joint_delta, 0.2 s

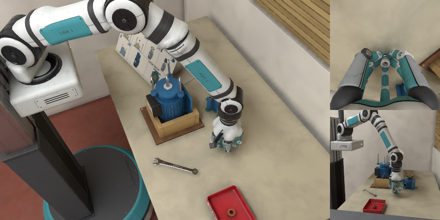R joints 31 65 80 0 35 -99, 579 -310 33, 1 0 -100, 38 93 0, 19, tips 0 -18 146, 17 -5 147, 10 14 146, -10 14 146, -16 -6 147. Torso joints 750. Base. Camera 230 -786 973, 17 60 -78, 93 -37 -8

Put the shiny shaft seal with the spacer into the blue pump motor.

R492438563500499518485t500512493i481505489m490486490r511484489l518506489 B500500500
